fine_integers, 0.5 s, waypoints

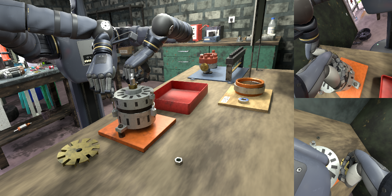R 494 -114 141, 1 0 -100, 79 -61 0, 0, tips 18 35 107, 19 58 108, 6 43 74, -10 40 66, -21 39 60. L 464 8 142, 0 -1 -100, 40 92 -1, 0, tips 17 -35 107, 18 -58 108, 7 -44 74, -10 -40 66, -22 -39 59. Camera 1002 -344 345, -75 55 -37, 62 78 -9
49367,-11375,14149,28153,13908,87,23,1774,3539,10655,1878,5785,10844,610,4339,7394,-977,3986,6601,-2138,3919,5979,46444,850,14236,-6387,-30740,91,25,1707,-3544,10666,1835,-5774,10786,669,-4364,7389,-985,-4021,6591,-2151,-3873,5948

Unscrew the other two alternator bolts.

49528,-11492,14208,19657,24480,-39,0,1876,4455,10069,2034,4562,10085,610,4340,7095,-977,3986,6301,-2090,3919,5670,46343,1111,14278,7208,-30587,-9,0,1893,-4400,10106,2049,-4858,10251,669,-4364,7089,-985,-4021,6291,-2054,-3935,5635
